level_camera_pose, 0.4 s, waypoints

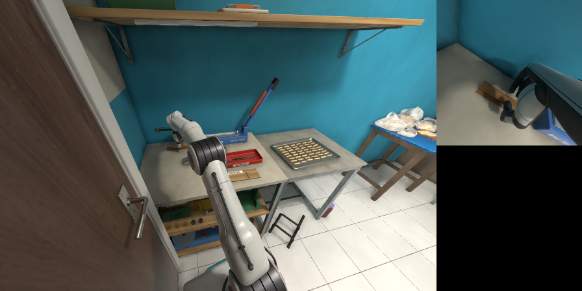R -269 606 828, 0 100 0, -19 0 98, 12, tips 24 43 155, 25 91 156, 9 62 105, -14 57 93, -30 55 84. Camera 1423, 0 59 81, 100 0 0
R433651457500600500481500598012t500500500i500500500m500500500r500500500l500500500

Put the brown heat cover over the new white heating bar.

R433654457499600500481500598011r500500499
